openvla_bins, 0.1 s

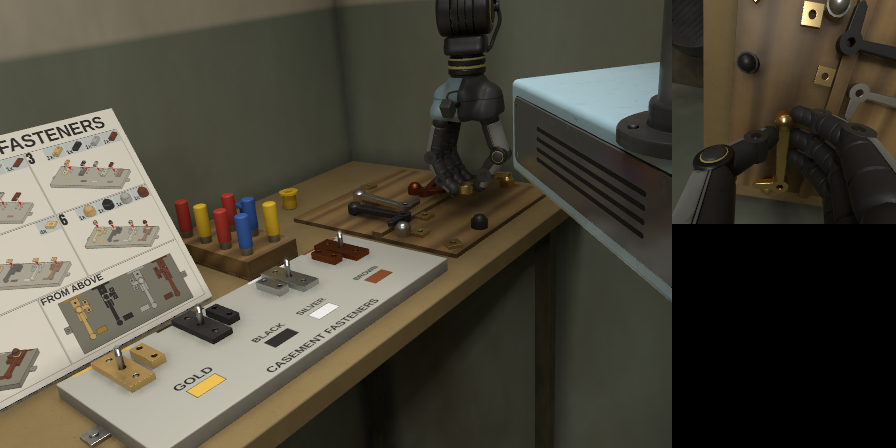R 228 -77 1102, 9 94 33, -83 -11 55, 10, tips 0 -18 175, 30 16 178, 0 16 178, -30 15 178. Base. Camera 401, -11 -93 -35

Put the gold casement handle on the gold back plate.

128 128 128 128 128 128 0 128 128 128 128 128 128 128 128 128 128 128 128 128 128 128
